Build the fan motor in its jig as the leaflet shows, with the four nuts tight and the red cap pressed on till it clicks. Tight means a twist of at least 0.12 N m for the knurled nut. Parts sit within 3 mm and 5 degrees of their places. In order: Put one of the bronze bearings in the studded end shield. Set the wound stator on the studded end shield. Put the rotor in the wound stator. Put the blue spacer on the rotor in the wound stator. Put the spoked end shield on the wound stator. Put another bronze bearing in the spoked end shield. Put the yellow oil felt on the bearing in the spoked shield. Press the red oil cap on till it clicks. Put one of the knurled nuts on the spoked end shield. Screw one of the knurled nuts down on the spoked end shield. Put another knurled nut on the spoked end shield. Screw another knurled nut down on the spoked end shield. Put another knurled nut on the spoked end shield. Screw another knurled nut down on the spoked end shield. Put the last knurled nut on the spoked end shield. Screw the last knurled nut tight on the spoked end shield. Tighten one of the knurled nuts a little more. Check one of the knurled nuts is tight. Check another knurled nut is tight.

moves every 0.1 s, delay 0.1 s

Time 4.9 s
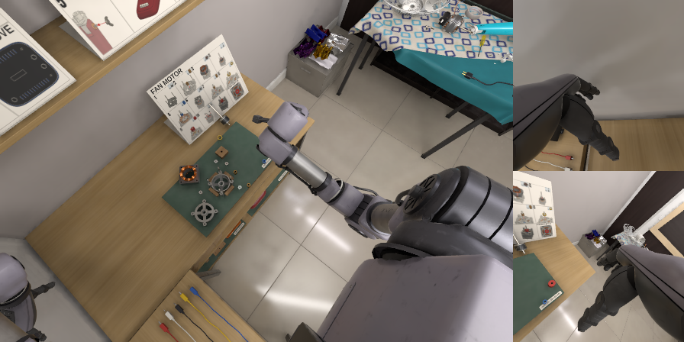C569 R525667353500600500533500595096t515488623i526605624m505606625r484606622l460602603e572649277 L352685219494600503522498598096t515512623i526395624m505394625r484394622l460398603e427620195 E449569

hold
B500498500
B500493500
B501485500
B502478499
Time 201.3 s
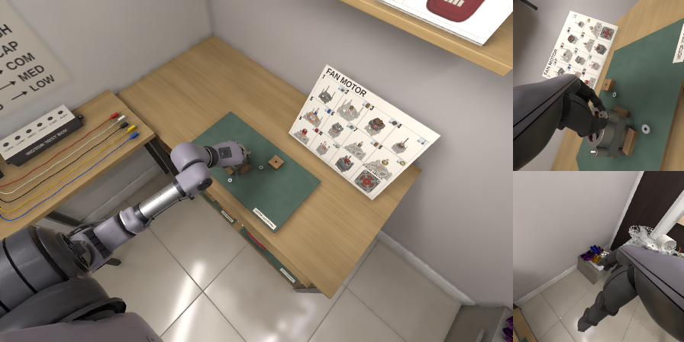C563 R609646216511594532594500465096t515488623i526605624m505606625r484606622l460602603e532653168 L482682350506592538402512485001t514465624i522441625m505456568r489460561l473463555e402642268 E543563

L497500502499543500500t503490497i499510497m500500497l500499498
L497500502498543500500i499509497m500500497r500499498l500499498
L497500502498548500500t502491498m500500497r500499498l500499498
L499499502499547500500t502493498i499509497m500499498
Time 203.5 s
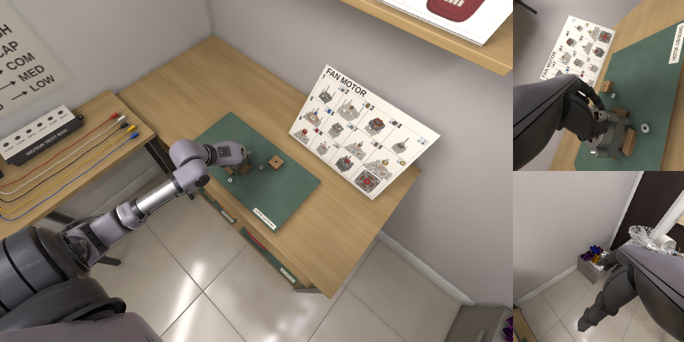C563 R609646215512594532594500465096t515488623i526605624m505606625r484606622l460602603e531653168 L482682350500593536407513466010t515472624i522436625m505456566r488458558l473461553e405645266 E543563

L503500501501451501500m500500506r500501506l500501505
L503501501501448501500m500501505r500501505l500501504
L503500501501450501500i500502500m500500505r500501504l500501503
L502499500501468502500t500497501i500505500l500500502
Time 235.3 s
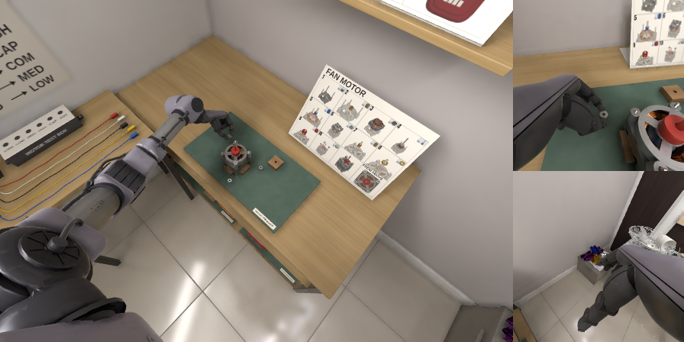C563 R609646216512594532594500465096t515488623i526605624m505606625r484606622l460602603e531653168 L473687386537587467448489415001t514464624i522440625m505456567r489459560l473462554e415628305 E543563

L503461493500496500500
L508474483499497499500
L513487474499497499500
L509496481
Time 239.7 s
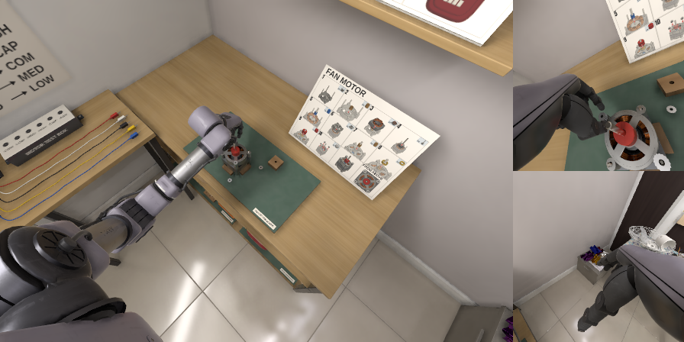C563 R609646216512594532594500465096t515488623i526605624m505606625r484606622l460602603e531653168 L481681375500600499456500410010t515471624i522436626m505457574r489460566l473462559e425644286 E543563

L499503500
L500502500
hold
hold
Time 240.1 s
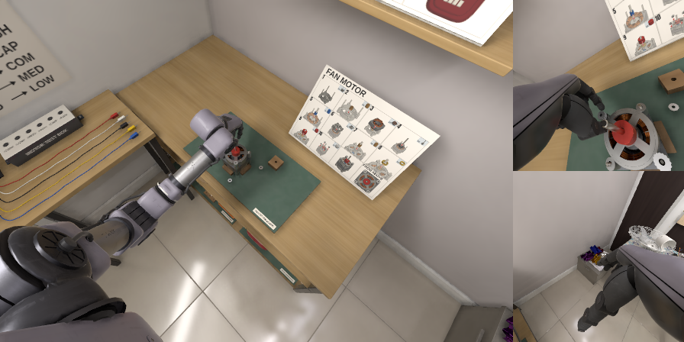C563 R609646216512594532594500465096t515488623i526605624m505606625r484606622l460602603e531653168 L481682375500600500456500410010t515471624i522436626m505457574r489460566l473462559e425644285 E543563

hold
hold
L500501500
L500502500
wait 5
L500500499
L500499499t500499500i500502500
L500498500t500495500i499505500
L500499501500501500500
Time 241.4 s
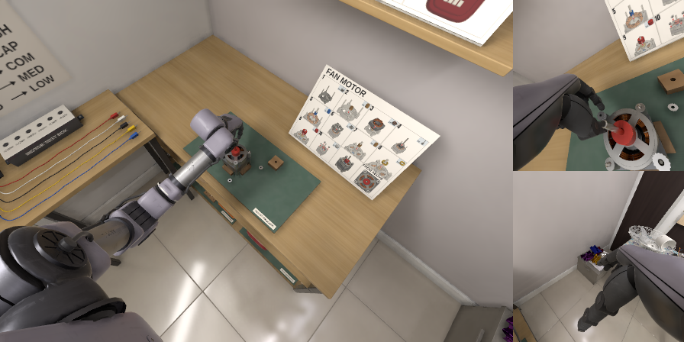C563 R609646216512594532594500465096t515488623i526605624m505606625r484606622l460602603e531653168 L481682374500600500456500410009t515471624i522437626m505457574r489460566l473462559e425644286 E543563

Lt500499500i500502500
L500500500500501500500t501495498i500505498m500500499r500500499l500500499
Lt501489497i499510496m500500497r500500497l500500497
Lt502483495i499515494
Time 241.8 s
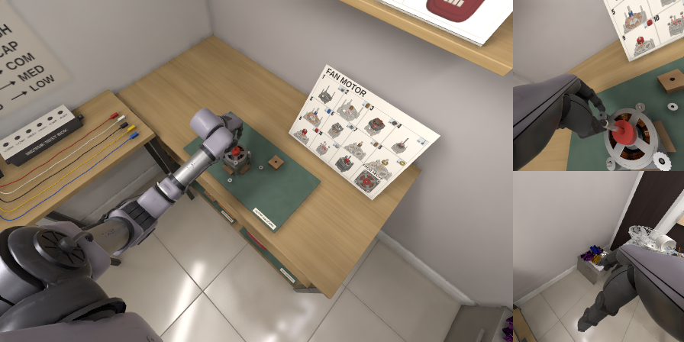C563 R609646216512594532594500465096t515488623i526605624m505606625r484606622l460602603e531653168 L481682375500600500455500411004t515468624i521442625m505457574r489460565l473462559e425644286 E543563

L500499501t502484495i499514494m500500497r500500497
Lt502482494i499515494m500500497r500500497l500500498
L500499501500504500500i499515494m500500497l500500498
L500499501500520500500m500500497r500500497l500500498
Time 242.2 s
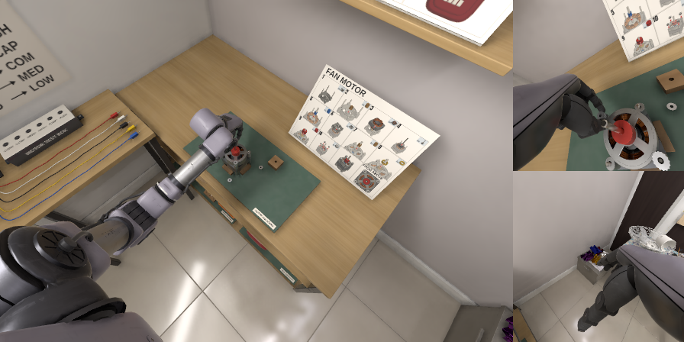C563 R609646215512594532594500465096t515488623i526605624m505606625r484606622l460602603e531653168 L481682374500600500454500411002t514467624i521443624m505457569r489460561l473462556e424644286 E543563

L500500502500538500500m500500497l500499498
L499500502500546500500t504484494i499514494m500500497r500499497l500499498
L500499502500548499500t504484495i499513495m500500497l500499498
L500499502500549499500
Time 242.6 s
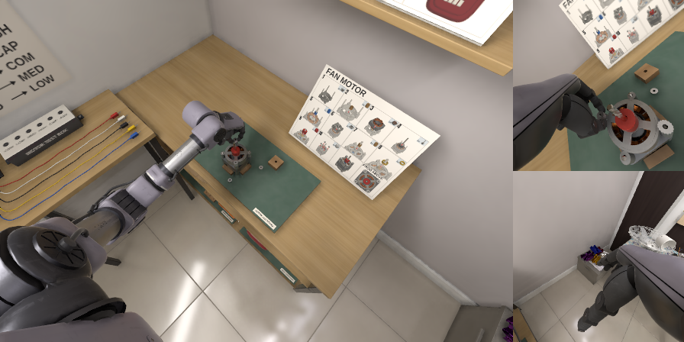C563 R609646216512594532594500465096t515488623i526605624m505606625r484606622l460602603e531653168 L481682374499600500420499441002t514467624i521443625m505457566r488460558l473462553e418638293 E543563

L500499502500548499500t503485495m500499498r500499499l500499498
L501499502500549500500t502486496i499513495
L501499502500548500500t501487496i499512495r500499499l500499499
L501500502500548500500t501488497i499511496m500499499r500499499
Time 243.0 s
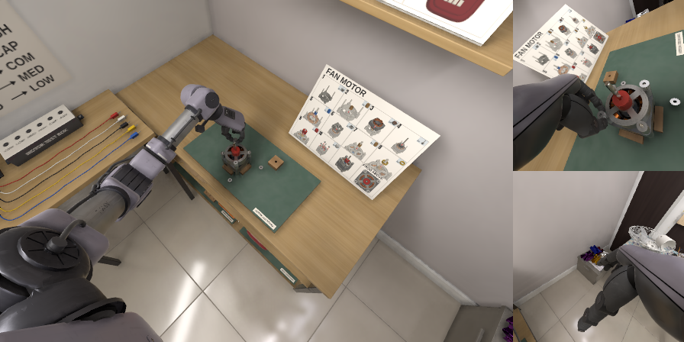C563 R609646215512594532594500465096t515488623i526605624m505606625r484606622l460602603e531653168 L481682375499600501402499518003t515466624i521442625m505456563r488458557l472460551e431628309 E543563

L502500501500545500500t501490497i499511496
L502499499499528500500
L501499499499511501500t500493498i499510496
Lt500493498i499509497
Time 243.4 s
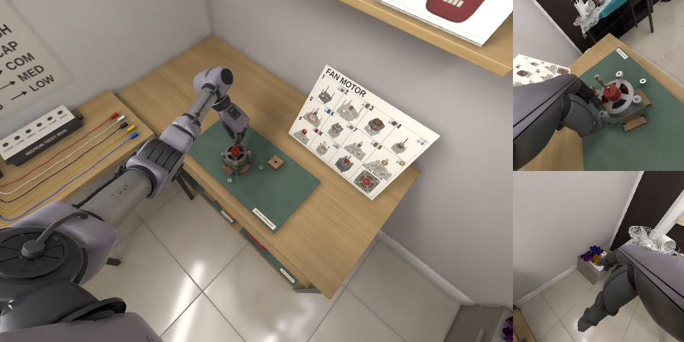C563 R609646216512594532594500465096t515488623i526605624m505606625r484606622l460602603e531653168 L482682374501600500423501564002t515466624i521442625m505455563r488457556l472460551e446620317 E543563

Lt501494499i499507498
Lt501496499i500505499
L500500500500501500500t501498499i500502499
Lt500500499i500500499
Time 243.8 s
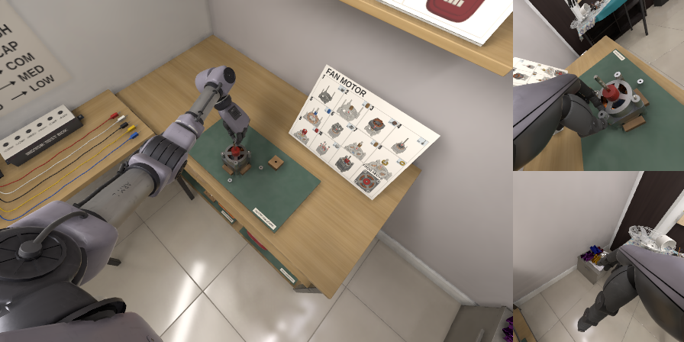C563 R609646216512594532594500465096t515488623i526605624m505606625r484606622l460602603e531653168 L482682375500600500424500565004t515467624i521441626m505455563r488457556l472460551e447620317 E543563

hold
L500500500500496500500t500501500i500499500
L500500501500479500500
L499500501500461500500t500503500i500497500
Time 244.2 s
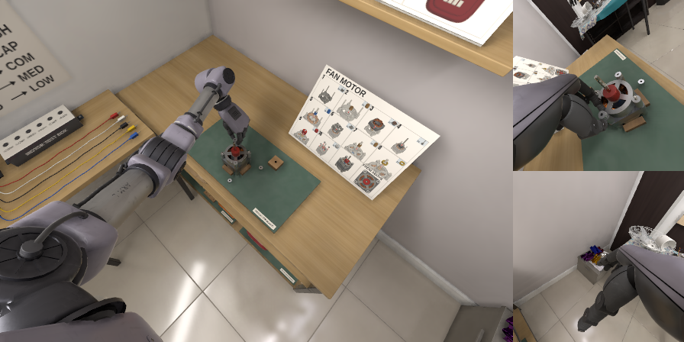C563 R609646216512594532594500465096t515488623i526605624m505606625r484606622l460602603e531653168 L482682375500600500416500555006t515468624i522440625m505455563r488457556l472460551e442623315 E543563

L497500499500453500500
L498500499500452499500t500502500m500500501
L500500500500451498500i500498500m500501505r500502505l500501504
L500500500501451499500m500501506r500503506
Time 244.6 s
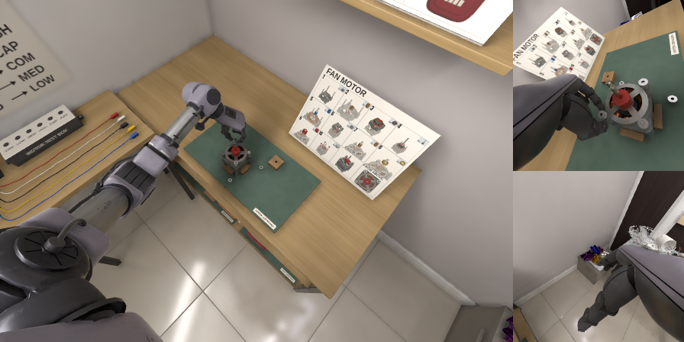C563 R609646216511594532594500465096t515488623i526605624m505606625r484606622l460602603e532653168 L481682375499600499401499486010t514471624i522437625m505455564r488458557l472460552e422632303 E543563

L499500499501451499500m500500506r500503507l500501504
L499500499501450499500m500500506r500501505l500501504
L499500499501452499500m500501505r500500504l500501504
L500500500501456500500m500501504l500501504
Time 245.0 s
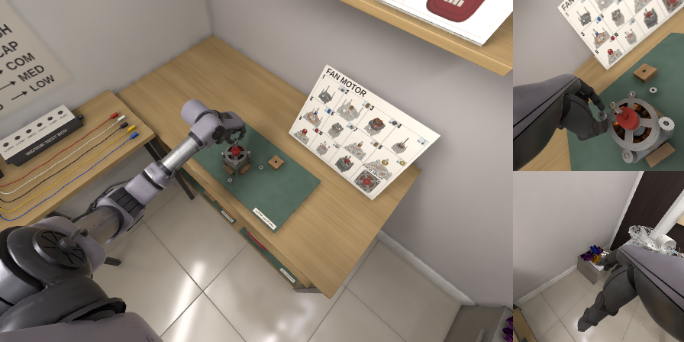C563 R609646216512594532594500465096t515488623i526605624m505606625r484606622l460602603e531653168 L481682375500600499436499424010t514471624i522436625m505456572r489460565l473462557e420641289 E543563

L500500500501472500500t501496500i500504500
hold
L499500501i500504500
L500500501500502501500t500499500i500501500
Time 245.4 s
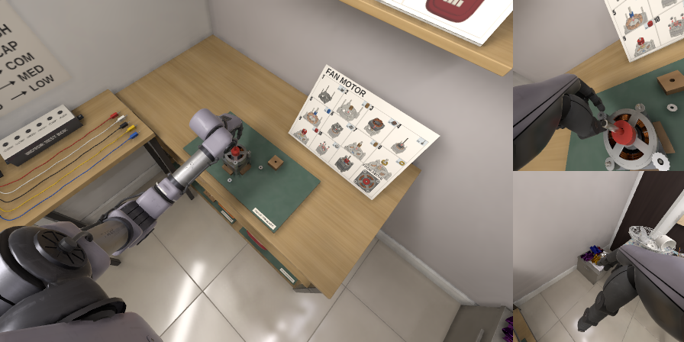C563 R609646216512594532594500465096t515488623i526605624m505606625r484606622l460602603e531653168 L481682374501600500456500410005t515469624i522440625m505457574r489460566l473462560e425644286 E543563

Lt500494498i499505498m500500498r500500499l500500499
Lt501487496i499511495m500500497r500500497l500500497
Lt502483494i499514494m500500497
Lm500500497r500500497l500500497
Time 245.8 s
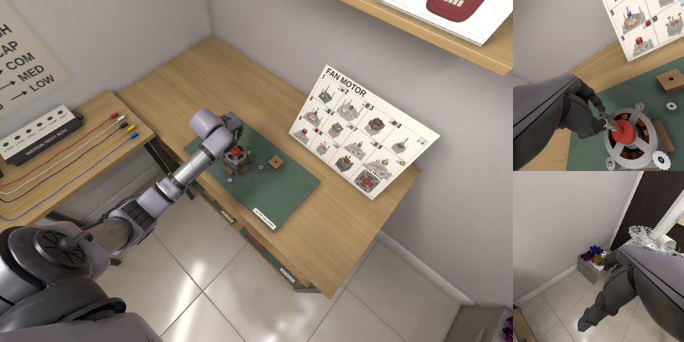C563 R609646216512594532594500465096t515488623i526605624m505606625r484606622l460602603e531653168 L481682374500600500455500411003t515467624i521442624m505456572r489460564l473462558e425644286 E543563

L499499501500503500500t502484495i499513495m500500497r500500497l500500498
L499499501500520500500m500500497l500500498
L500499502500538500500m500500497r500500497l500500498
L500499502500546500500m500500497r500499497l500500498
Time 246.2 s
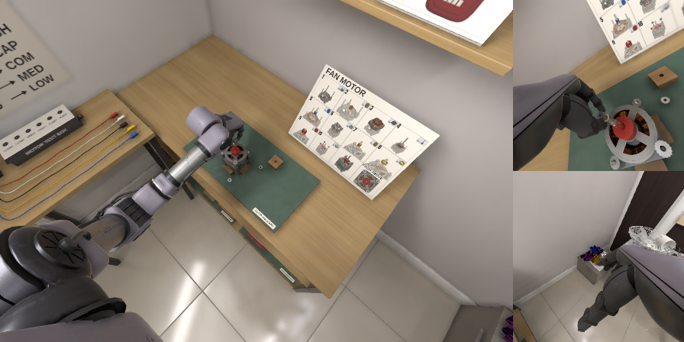C563 R609646215512594532594500465096t515488623i526605624m505606625r484606622l460602603e531653168 L481682374499600499431499427002t515466623i521443624m505456568r489460560l473462555e420640290 E543563

L500499502500548500500
L500499502500549499500m500500497r500499498l500499498
L501499502500548499500
L501499502500549499500
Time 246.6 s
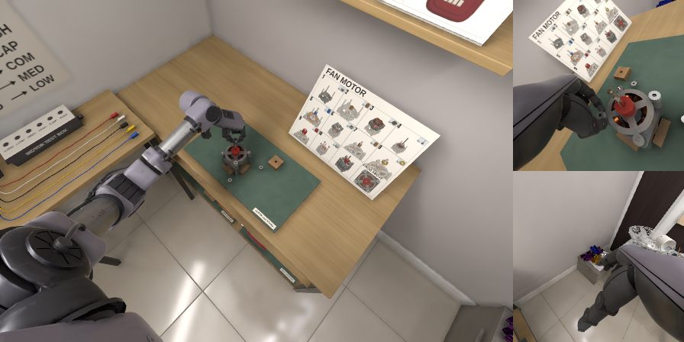C563 R609646215512594532594500465096t515488623i526605624m505606625r484606622l460602603e531653168 L481682374499600500402499482002t515466623i521442624m505456565r488459557l473462553e419634300 E543563

L501499502500549500500m500499498r500499499l500499499
L501499502500549500500
L502499501500545500500
L502499501499528500500
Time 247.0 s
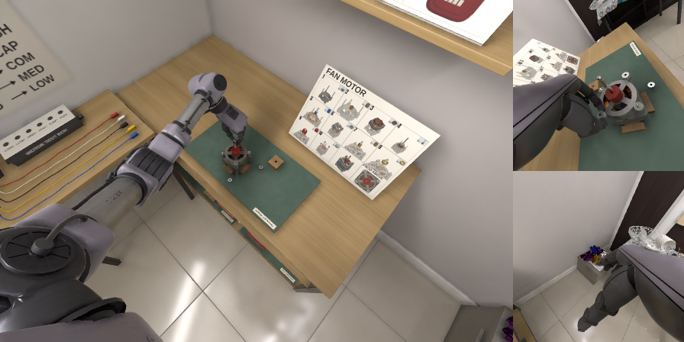C563 R609646215512594532594500465096t515488623i526605624m505606625r484606622l460602603e531653168 L481682374500600501418500558002t515465623i521442624m505455562r488458556l472461551e442623315 E543563

L502499501
L502499500500502500500
hold
L502499501
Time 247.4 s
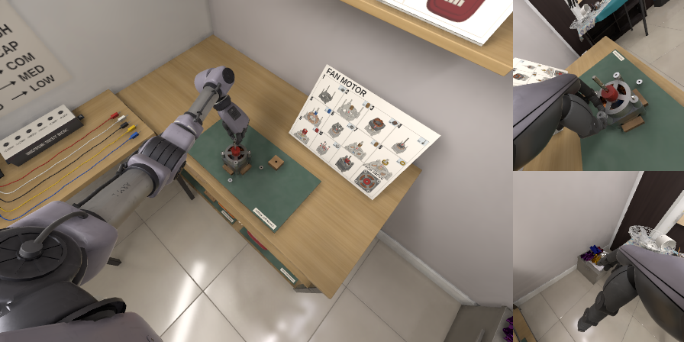C563 R609646216512594532594500465096t515488623i526605624m505606625r484606622l460602603e531653168 L481682374500600500424500565002t515466623i521442624m505455562r488458556l472461551e446620317 E543563

Lt501489497i499511496r500499500l500499499
L502499501500501500500t501496499i500504499l500499500
Lt500501500i500499500r500501500l500501500
Lr500501500l500501501
L501500501500496500500
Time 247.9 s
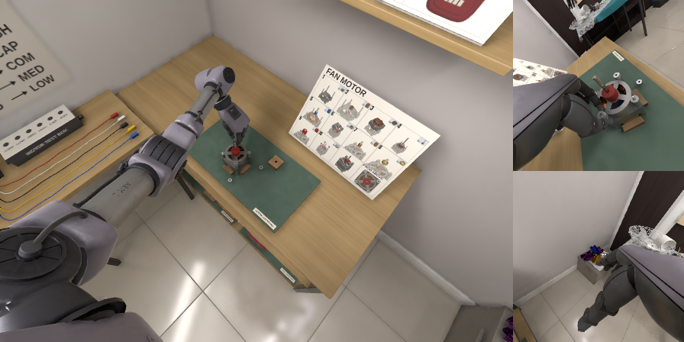C563 R609646216512594532594500465096t515488623i526605624m505606625r484606622l460602603e531653168 L482682374500600500424500565005t516468624i522440625m505455562r488458556l472461551e446620317 E543563

L500501502501479500500t500500499i500499500
L499501501501461500500t500501500
L497500499500454500500t500501500
L498500499499452499500
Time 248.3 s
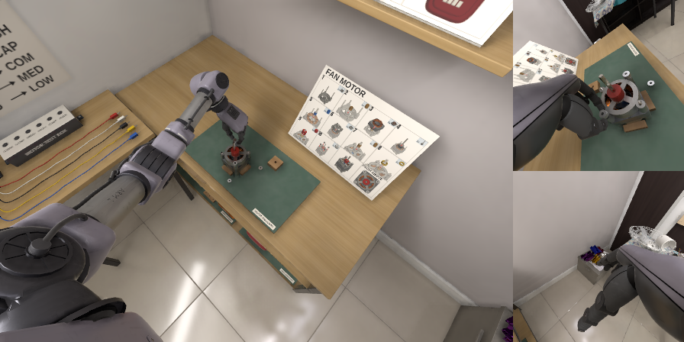C563 R609646216512594532594500465096t515488623i526605624m505606625r484606622l460602603e531653168 L482682375499600501408499540006t515468623i522439625m505455562r488458556l472461552e436626312 E543563

L500500500500451498500
L499500500501452499500
L499500499501452499500t500501500m500501503r500501502l500501502
L500500499501451499500
